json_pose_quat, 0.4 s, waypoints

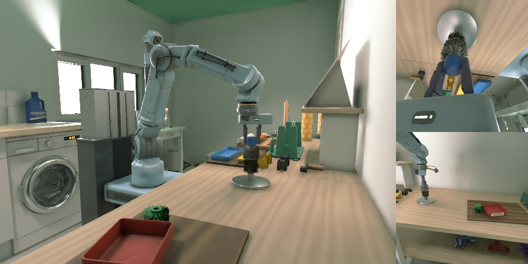R 539 -81 970, 1 0 -100, -91 -42 0, 30. Camera 748 -856 1091, -45 89 -12, 89 45 0
{"arm": {"position": [0.539, -0.081, 0.970], "rotation": [0.000, -0.843, 0.538, -0.003], "gripper": 0.030}}

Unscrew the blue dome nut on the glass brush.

{"arm": {"position": [0.547, -0.088, 0.970], "rotation": [-0.001, -0.967, 0.255, -0.004], "gripper": 0.000}}
